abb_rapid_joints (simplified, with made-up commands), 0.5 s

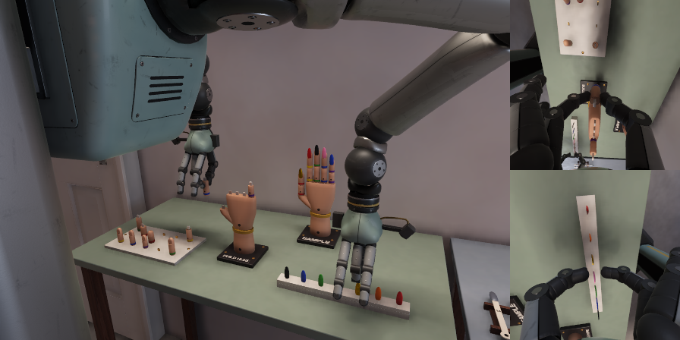R joints 84 59 -125 114 -57 -14 -38, 360 -320 68, -9 0 -100, -100 1 9, 16, tips 0 -18 129, 23 103 129, 0 16 131, -23 103 129. L joints 98 27 -112 112 -70 0 -7, 450 108 205, -1 0 -100, 100 -2 -1, 10, tips 0 15 144, 23 -78 145, 0 -13 146, -23 -80 144. Torso joints 846. Base. Camera -251 -394 473, 86 43 -27, 43 -90 -5
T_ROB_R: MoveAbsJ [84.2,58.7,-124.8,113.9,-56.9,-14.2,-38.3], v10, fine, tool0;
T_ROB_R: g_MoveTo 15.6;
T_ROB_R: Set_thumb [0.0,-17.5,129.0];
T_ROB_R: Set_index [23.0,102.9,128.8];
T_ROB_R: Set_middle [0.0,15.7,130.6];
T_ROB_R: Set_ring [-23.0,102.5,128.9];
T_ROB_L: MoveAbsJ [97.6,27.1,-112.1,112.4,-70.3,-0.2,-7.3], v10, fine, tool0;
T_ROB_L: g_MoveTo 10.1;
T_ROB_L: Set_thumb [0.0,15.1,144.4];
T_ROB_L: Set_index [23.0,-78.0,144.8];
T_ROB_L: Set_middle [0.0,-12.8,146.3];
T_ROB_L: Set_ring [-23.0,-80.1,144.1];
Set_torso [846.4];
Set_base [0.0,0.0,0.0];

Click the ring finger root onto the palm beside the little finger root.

T_ROB_R: MoveAbsJ [84.5,58.8,-124.8,114.2,-57.2,-14.2,-38.1], v10, fine, tool0;
T_ROB_R: g_MoveTo 15.4;
T_ROB_R: Set_thumb [0.0,-17.4,129.0];
T_ROB_R: Set_index [23.0,102.8,128.9];
T_ROB_R: Set_middle [0.0,15.6,131.0];
T_ROB_R: Set_ring [-23.0,102.6,128.8];
T_ROB_L: MoveAbsJ [104.5,12.4,-109.2,105.6,-70.8,10.4,0.8], v300, fine, tool0;
T_ROB_L: g_MoveTo 0.2;
T_ROB_L: Set_thumb [0.0,-1.2,137.7];
T_ROB_L: Set_index [23.0,-78.1,144.8];
T_ROB_L: Set_middle [0.0,13.9,132.2];
T_ROB_L: Set_ring [-23.0,-77.2,145.0];
Set_torso [844.2];
